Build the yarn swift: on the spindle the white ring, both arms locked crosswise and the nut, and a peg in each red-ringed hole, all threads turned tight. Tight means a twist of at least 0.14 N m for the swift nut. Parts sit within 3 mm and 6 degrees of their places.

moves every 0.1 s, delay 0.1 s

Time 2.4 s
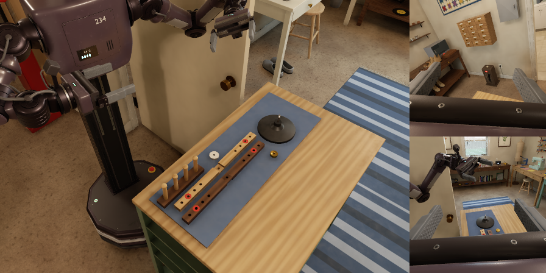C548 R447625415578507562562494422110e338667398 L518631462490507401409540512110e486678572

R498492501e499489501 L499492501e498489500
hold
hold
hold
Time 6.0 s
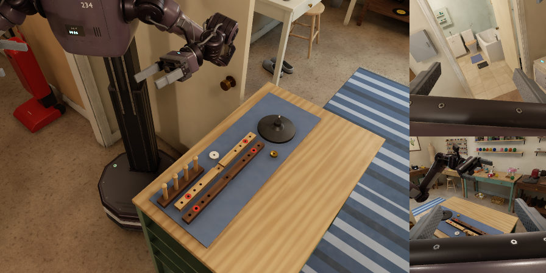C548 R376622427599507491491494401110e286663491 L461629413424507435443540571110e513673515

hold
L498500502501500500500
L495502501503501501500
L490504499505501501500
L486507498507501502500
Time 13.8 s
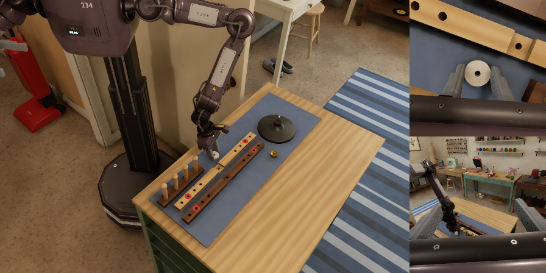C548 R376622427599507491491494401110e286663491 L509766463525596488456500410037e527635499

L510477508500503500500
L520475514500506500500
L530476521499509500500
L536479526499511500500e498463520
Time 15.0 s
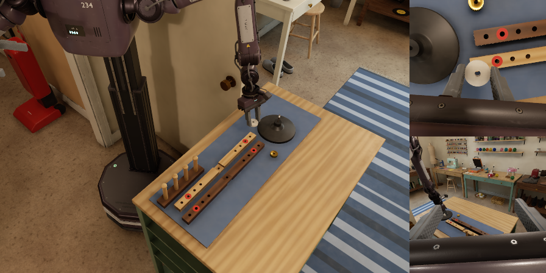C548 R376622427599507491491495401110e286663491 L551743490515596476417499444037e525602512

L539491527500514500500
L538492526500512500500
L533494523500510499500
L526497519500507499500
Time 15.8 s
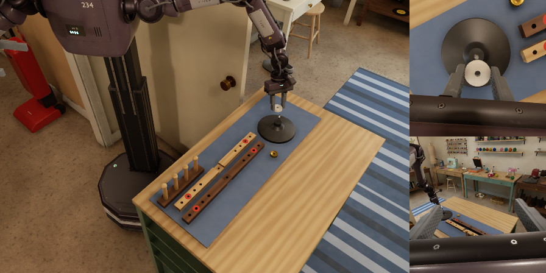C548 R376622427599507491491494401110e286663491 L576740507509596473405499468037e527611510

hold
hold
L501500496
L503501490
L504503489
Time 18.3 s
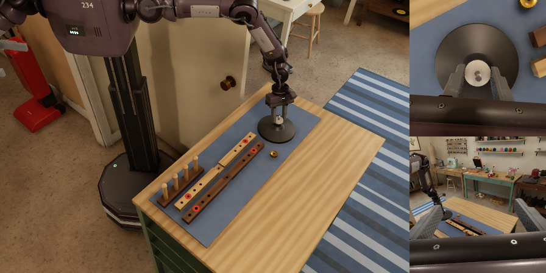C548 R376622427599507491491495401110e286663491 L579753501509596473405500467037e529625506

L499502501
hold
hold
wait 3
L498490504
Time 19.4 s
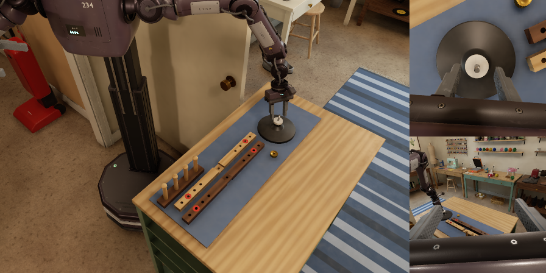C548 R376622427599507491491494401110e286663491 L577747503509596473405500468050e529618508

L467477479496513500500
L462486471495516500500
L461494468494518500500
L463500467494518500500
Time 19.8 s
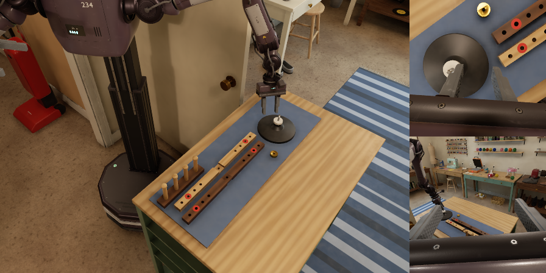C548 R376622427599507491491495401110e286663491 L562736494503594465401500490040e525603509

L465503468494518500500
L466504470493518501500
L465506471493518501500
L466509471494518501500
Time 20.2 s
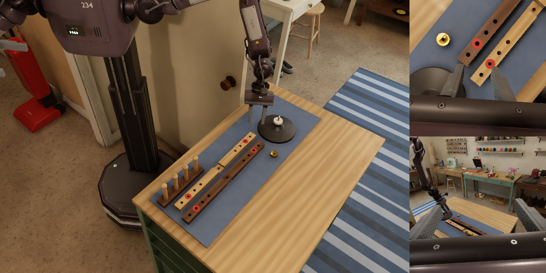C548 R376622427599507491491494401110e286663491 L547738479492590457402500517040e526604507

L466510470495518502500
L466512469495518502500
L466514469494518502500
L466517469495517503500
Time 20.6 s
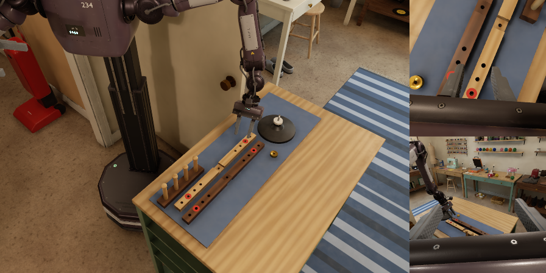C548 R376622427599507491491495401110e286663491 L531743466477586454410500544040e527611505

L466520470496516503500
L471521475496513503500
L478520481497509502500
L486517488498506501500
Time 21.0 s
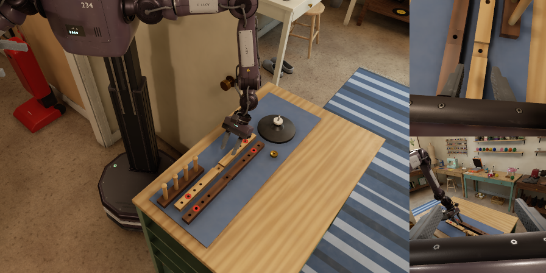C548 R376622427599507491491495401110e286663491 L518752453463582455422499562040e529623503

L493514495
L497507500
hold
L500499502
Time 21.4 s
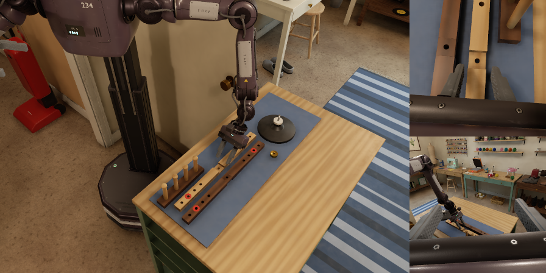C548 R376622427599507491491494401110e286663491 L516757451461581456424500565040e528628502

hold
L500501501
L499508501
L499514501
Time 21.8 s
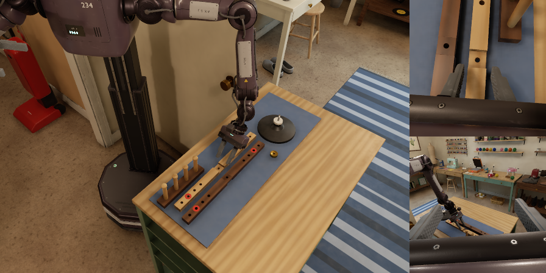C548 R376622427599507491491494401110e286663491 L516759451461581456424500565040e528629502

L500516501
L500513501
L499507501
hold
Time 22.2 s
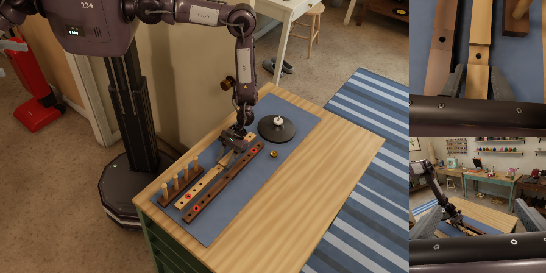C548 R376622427599507491491495401110e286663491 L516765451461581456424499565040e528634502

hold
hold
L500499501500500500460
hold
hold
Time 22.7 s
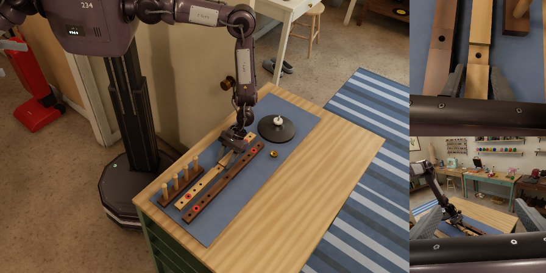C548 R376622427599507491491494401110e286663491 L516765451461581456424499565040e528635502

hold
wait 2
L499498501
L499491501
L499482501
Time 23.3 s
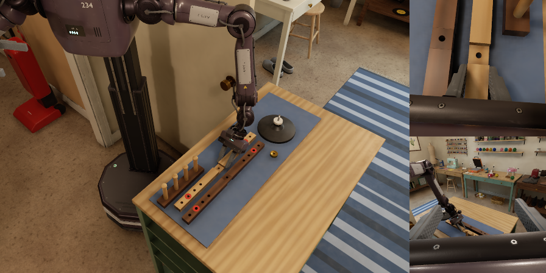C548 R376622427599507491491494401110e286663491 L516765451461581456424499565031e528635502

L501471502499498500500
L503463504500496500500
L508464509500490500500
L513470513499485500500
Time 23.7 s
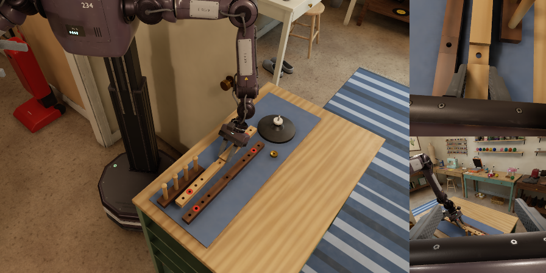C548 R376622427599507491491495401110e286663491 L517754451463581455422500563031e528624503

L517478516499482500500
L519484517500482501500
L519488518500482501500e499490507
L519490517500482500500
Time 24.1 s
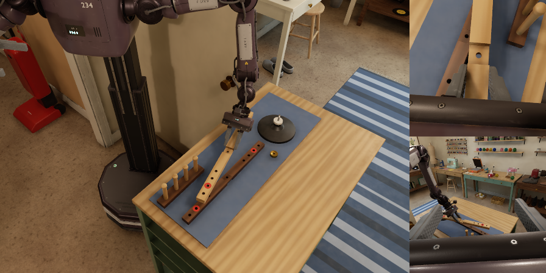C548 R376622427599507491491494401110e286663491 L524744457476581447409500540031e527613504

L518491517499482499500
L517493518500482500500
L517494518500482500500
L518494517500482500500
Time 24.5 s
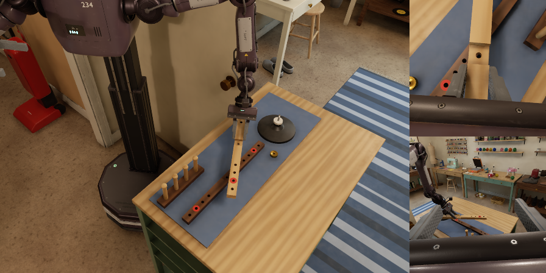C548 R376622427599507491491494401110e286663491 L534740465494581442400499510031e527609507

L518495517499482500500
L518496517499482499500
L517496518500482499500
L517496519500482500500
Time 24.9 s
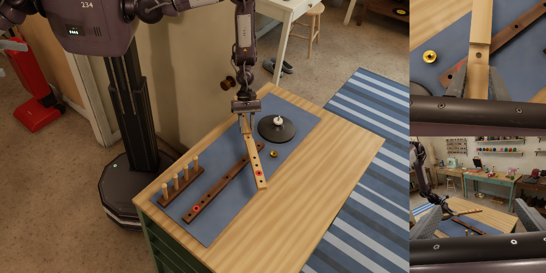C548 R376622427599507491491495401110e286663491 L541739472509581442401500485031e527608507

L517497519500482500500
L518497519500482500500
L519497519500482500500
L519498520500482499500
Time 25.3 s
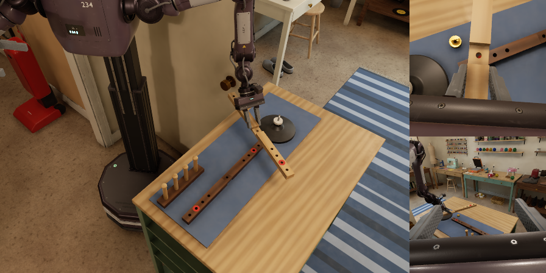C548 R376622427599507491491494401110e286663491 L549738479524581447409500458031e527607508

L519498521499482499500
L519498522499482500500
L520499523500483500500
L521500523500484499500
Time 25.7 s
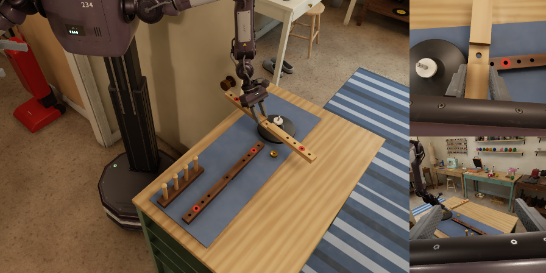C548 R376622427599507491491494401110e286662491 L558738488538581456425499434031e526607509

L518500522500486499500
L515501519500488500500
L513503515500492500500
L509504511
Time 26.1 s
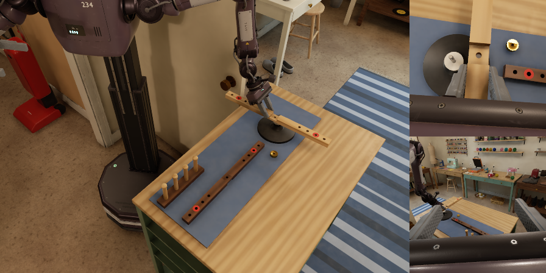C548 R376622427599507491491494401110e286662491 L568739498548581466443500418031e527608509

L504502507
hold
L499498501500499499500
hold
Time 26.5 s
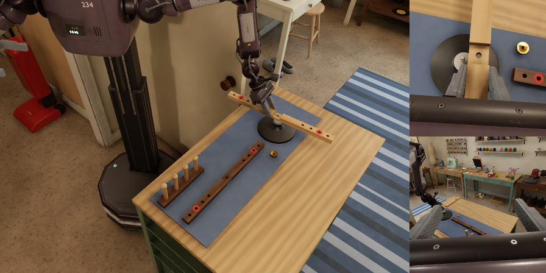C548 R376622427599507491491494401110e286662491 L570740500548581467444500417031e527610509

hold
L503499508
L507500514
L507501514
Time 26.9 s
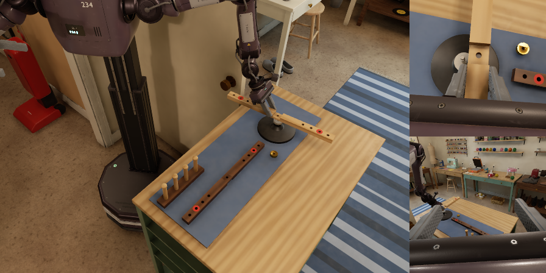C548 R376622427599507491491495401110e286662491 L570740501549581468444500417031e527610509

L505501512
L503501508
L501501504
L499502501
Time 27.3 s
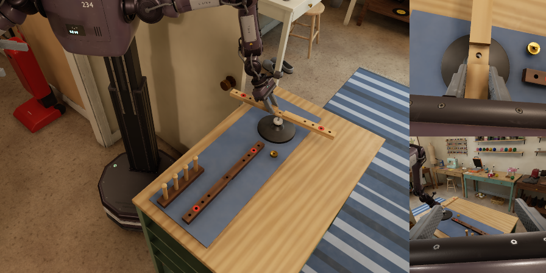C548 R376622427599507491491494401110e286662491 L573741505549581468444500417031e528613508

L499504501
L499506501
L499507501
L499506501
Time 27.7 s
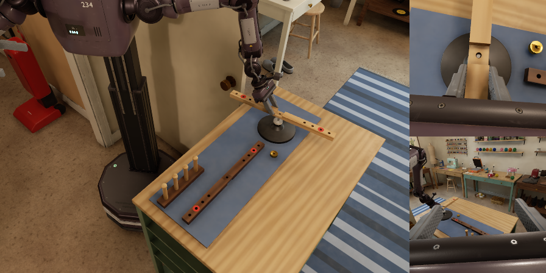C548 R376622427599507491491495401110e286662491 L573744505549581468444500417031e528615508

L499504501
L499502501
hold
hold
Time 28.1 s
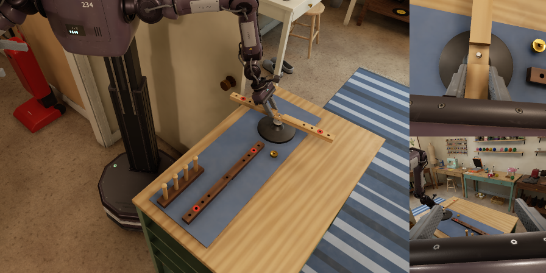C548 R376622427599507491491494401110e286662491 L573746505549581468444500417031e528618507

L499502502
L499506501
L499507501
L499506501500500500511
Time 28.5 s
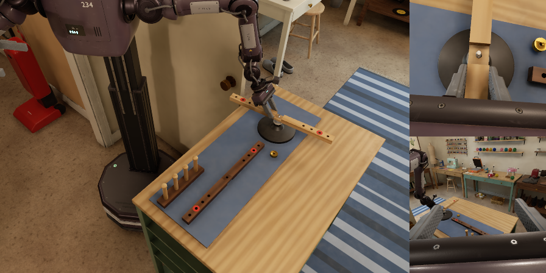C548 R376622427599507491491495401110e286662491 L573748505549581468444500417031e529620507

L499504501
L499502501
hold
hold
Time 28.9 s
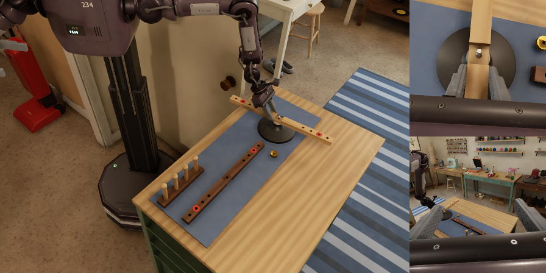C548 R376622427599507491491494401110e286662491 L573750505549581468444500417043e529622506

hold
hold
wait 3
L497492502
L494483502499501500500
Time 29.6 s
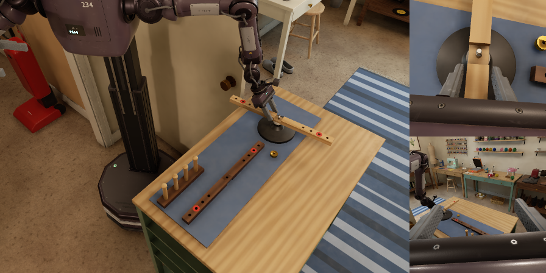C548 R376622427599507491491494401110e286662491 L573750505549581468444500417042e529622506

L488478494499504500500
L484478484500507500500e496472508
L481481475500512500500
L479486471500516500500
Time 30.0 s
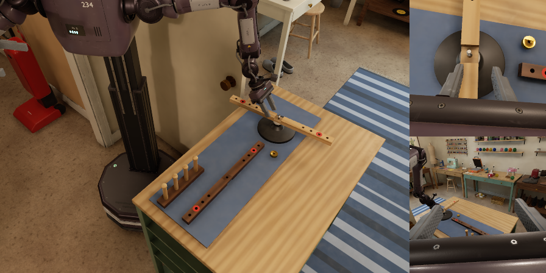C548 R376622427599507491491494401110e286663491 L568741501546581464438500422042e527611509

L480491471500518500500
L481495471499519500500
L482497473499519500500
L482498475500518500500
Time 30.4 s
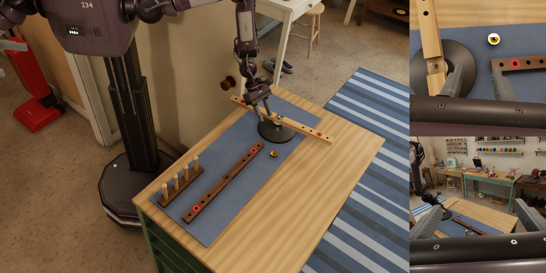C548 R376622427599507491491495401110e286663491 L559738488534581452419500442042e527608509

L482498476500518500500
L482499477500518500500
L483500477500518500500
L483501478500518500500
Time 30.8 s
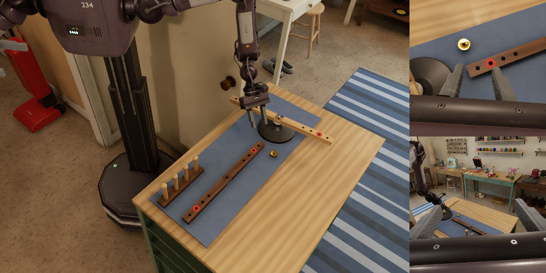C548 R376622427599507491491494401110e286663491 L552738477520581445406500466042e527608508

L483502478499519500500
L484502479499519500500
L484503479500518501500
L484504479500518500500
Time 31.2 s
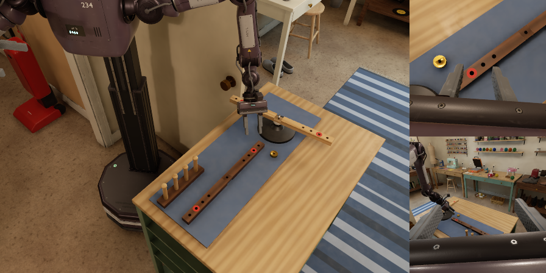C548 R376622427599507491491495401110e286663491 L545739468506580441400500490042e527609507

L483504479500518500500
L483505480500518500500
L483506479500518500500
L483507479500518500500
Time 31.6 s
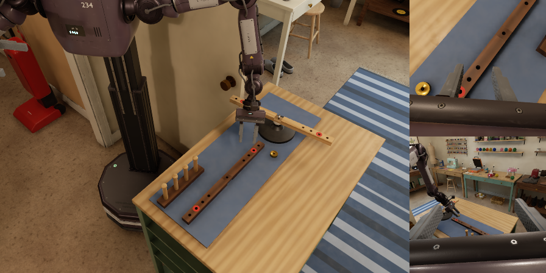C548 R376622427599507491491494401110e286663491 L538741458489581442402500518042e527612506

L483509479500518500500
L483511478500518500500
L483514478500518500500
L483516480500517500500
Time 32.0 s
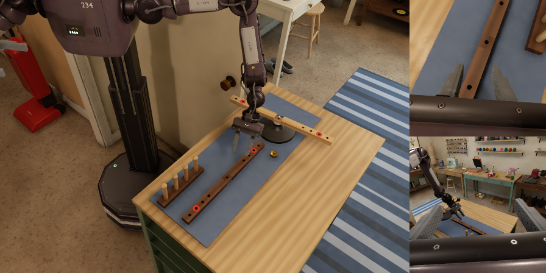C548 R376622427599507491491494401110e286663491 L531746448474581447410500544042e528618504

L486517483500514500500
L489517487499511500500
L493516493500507500500
L497513497500503500500
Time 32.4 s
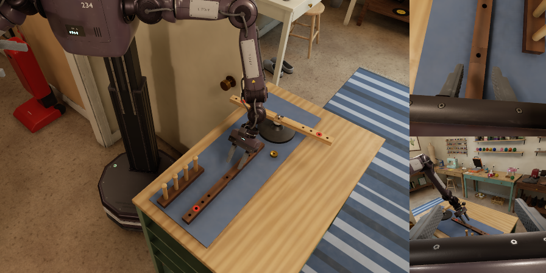C548 R376622427599507491491495401110e286663491 L525754440462580454422500563042e528628502

L499507500
hold
hold
L499499501
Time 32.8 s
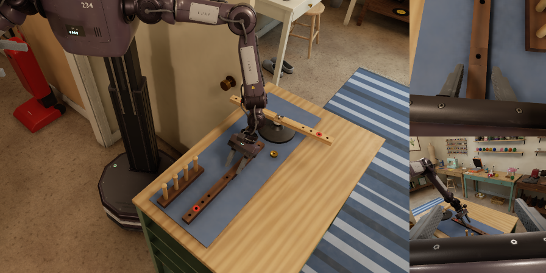C548 R376622427599507491491494401110e286663491 L525757439461580455424500565042e528633501

L499501501
L499507501
L499514501
L499516501
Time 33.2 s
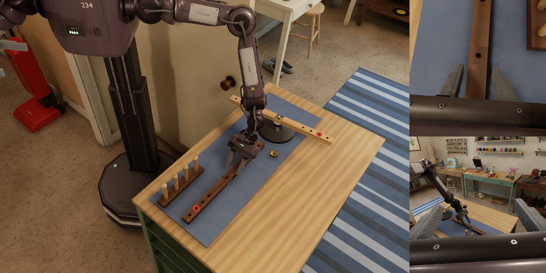C548 R376622427599507491491494401110e286663491 L524760439461580455424500565042e528634501

L499513501
L499507501
hold
L500499501
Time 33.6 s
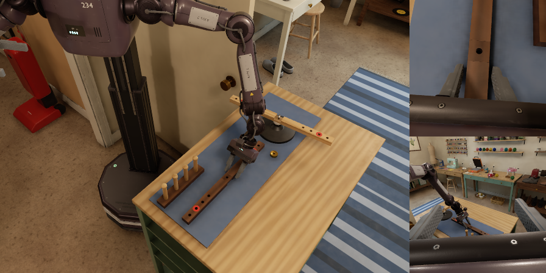C548 R376622427599507491491494401110e286663491 L524765439461580455424500565042e527640500

hold
L499499501500500500460
L499499501500500500460
L499499501500500500460
hold
L499499501500500500468
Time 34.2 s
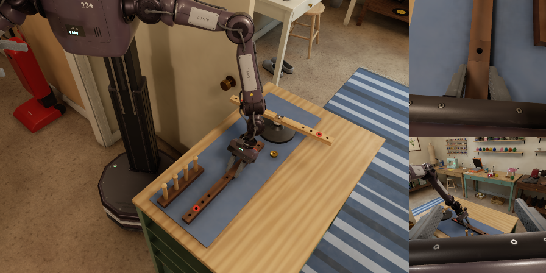C548 R376622427599507491491495401110e286663491 L524765439461580455424499565032e527640500

hold
L499497501
L499490501
L500481502
L503475505499495500500
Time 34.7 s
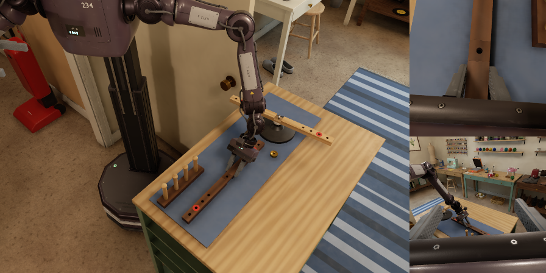C548 R376622427599507491491495401110e286663491 L524762439461581455424499565031e527638500

L507472509499488500500
L510474511500481500500
L512479513500477500500
L513484514499475500500
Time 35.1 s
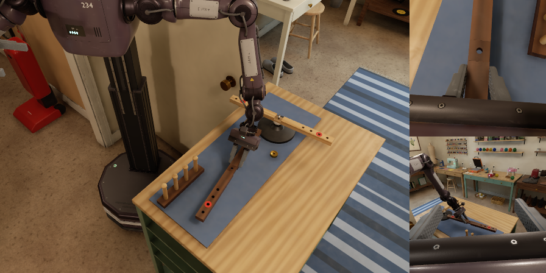C548 R376622427599507491491494401110e286663491 L528752442472581448411500547031e528626502

L513486514499474500500
L513488514500474500500
L513489515500474500500
L513490515499474500500e499489506
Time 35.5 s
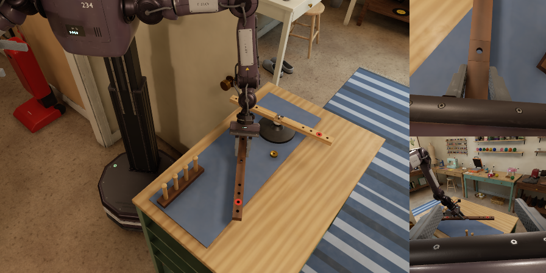C548 R376622427599507491491494401110e286663491 L535747448495581441400500508031e528618503

L512490515499474500500
L512491515500474500500
L513492516500474500500
L512493516500475500500
